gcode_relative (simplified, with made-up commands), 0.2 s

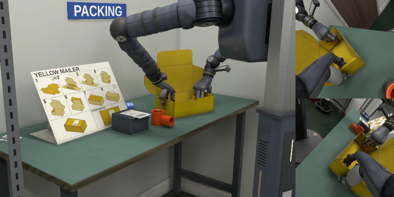R 467 -80 40, 1 -8 -100, -33 94 -8, 33, tips 16 21 124, 23 71 125, 6 67 125, -9 40 64, -21 39 59. L 460 154 47, 5 7 -100, -7 100 7, 3, tips 17 -36 123, 24 -55 123, 7 -54 122, -10 -43 55, -22 -42 51. Base. Camera -991 974 486, 87 -43 -23, -44 -90 0

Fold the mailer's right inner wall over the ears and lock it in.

T1 G91 G1 X1.0 Y-2.0 Z-0.7 A-0.6 B-0.3 C0.0 S34.1
T1 M100 (index) 0.7 1.2 0.8
T1 M100 (middle) 0.0 1.6 0.8
T2 G91 G1 X0.0 Y0.0 Z0.0 A0.0 B0.0 C0.0 S0.5
